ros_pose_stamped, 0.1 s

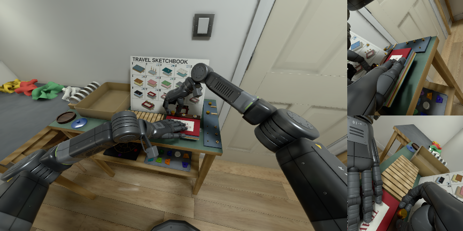R 603 42 878, -1 5 -100, 5 100 5, 22, tips 14 28 124, 24 65 126, 7 66 125, -10 40 66, -22 39 60. L 454 55 832, 9 -8 -99, -67 73 -12, 30, tips 56 -104 75, 27 -143 97, 4 -153 102, -18 -145 98, -40 -123 85. Base. Head 4 33. Camera 173 7 1256, 73 6 -68, 7 -100 -1
right_pose: {position: {x: 0.6030, y: 0.0417, z: 0.8782}, orientation: {x: -0.026, y: -0.999, z: -0.025, w: 0.004}}
right_gripper: {position: 0.0222}
right_thumb: {thumb_x: 0.0144, thumb_y: 0.0280, thumb_z: 0.1242}
right_index: {index_x: 0.0239, index_y: 0.0647, index_z: 0.1257}
right_middle: {middle_x: 0.0066, middle_y: 0.0656, middle_z: 0.1252}
right_ring: {ring_x: -0.0098, ring_y: 0.0401, ring_z: 0.0660}
right_little: {little_x: -0.0216, little_y: 0.0390, little_z: 0.0597}
left_pose: {position: {x: 0.4537, y: 0.0550, z: 0.8319}, orientation: {x: -0.362, y: 0.930, z: -0.054, w: 0.027}}
left_gripper: {position: 0.0297}
left_thumb: {thumb_x: 0.0559, thumb_y: -0.1035, thumb_z: 0.0749}
left_index: {index_x: 0.0271, index_y: -0.1432, index_z: 0.0966}
left_middle: {middle_x: 0.0042, middle_y: -0.1532, middle_z: 0.1017}
left_ring: {ring_x: -0.0180, ring_y: -0.1450, ring_z: 0.0976}
left_little: {little_x: -0.0397, little_y: -0.1227, little_z: 0.0850}
base: {forward: 0.0000, left: 0.0000, turn_left: 0.000}
head: {pan: 0.068, tilt: 0.571}

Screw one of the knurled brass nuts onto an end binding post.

right_pose: {position: {x: 0.6035, y: 0.0417, z: 0.8777}, orientation: {x: -0.026, y: -0.999, z: -0.025, w: 0.004}}
right_gripper: {position: 0.0127}
right_thumb: {thumb_x: 0.0154, thumb_y: 0.0330, thumb_z: 0.1242}
right_index: {index_x: 0.0239, index_y: 0.0587, index_z: 0.1257}
right_middle: {middle_x: 0.0065, middle_y: 0.0606, middle_z: 0.1252}
right_ring: {ring_x: -0.0098, ring_y: 0.0401, ring_z: 0.0656}
right_little: {little_x: -0.0212, little_y: 0.0392, little_z: 0.0590}
left_pose: {position: {x: 0.4516, y: 0.0578, z: 0.8214}, orientation: {x: -0.364, y: 0.931, z: -0.024, w: 0.010}}
left_gripper: {position: 0.0147}
left_thumb: {thumb_x: 0.0560, thumb_y: -0.1039, thumb_z: 0.0752}
left_index: {index_x: 0.0272, index_y: -0.1432, index_z: 0.0965}
left_middle: {middle_x: 0.0041, middle_y: -0.1322, middle_z: 0.1193}
left_ring: {ring_x: -0.0179, ring_y: -0.1444, ring_z: 0.0982}
left_little: {little_x: -0.0400, little_y: -0.1220, little_z: 0.0856}
base: {forward: -0.0001, left: -0.0001, turn_left: 0.000}
